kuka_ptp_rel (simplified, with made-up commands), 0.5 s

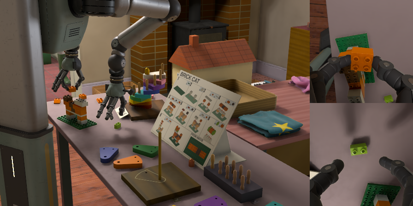R joints 83 19 -127 111 -55 -15 -2, 347 -99 65, -8 0 -100, -100 2 8, 54, tips 0 -36 145, 23 102 130, 0 35 147, -23 102 129. L joints 87 37 -116 118 -69 -12 -44, 384 181 141, -6 4 -100, 84 -54 -7, 25, tips 0 23 144, 23 -81 144, 0 -20 145, -23 -85 142. Torso joints 861. Base. Camera -1201 -1186 757, 82 47 -32, 50 -87 -1

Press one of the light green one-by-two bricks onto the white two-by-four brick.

R: PTP_REL {A1 -4.00, A2 1.56, A3 1.79, A4 -2.65, A5 -0.57, A6 -2.12, A7 -5.41}
R: GRIP(54.4)
L: PTP_REL {A1 -2.20, A2 -0.19, A3 0.64, A4 6.48, A5 -1.14, A6 -3.75, A7 18.86}
L: GRIP(10.5)
SET_torso({t1 3.1})
